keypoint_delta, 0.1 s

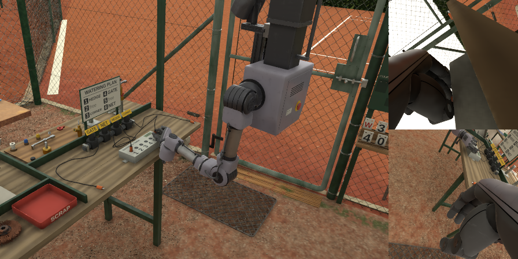R 443 730 1984, 2 100 -4, -78 -1 -62, 33, tips 15 23 124, 23 71 125, 5 70 125, -11 40 66, -27 38 59. L -153 834 1540, -76 3 65, -64 12 -76, 10, tips 14 -35 124, 22 -60 125, 5 -59 125, -12 -41 59, -27 -38 54. Base. Camera 893, 3 46 89, 100 -7 0

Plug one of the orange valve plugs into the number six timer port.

R501500500496499497503499503t500500500i500500500r500500500l500500499 L505496498484505481516499518t501514501i501488500m500486501r500501506l500501505 B500500500
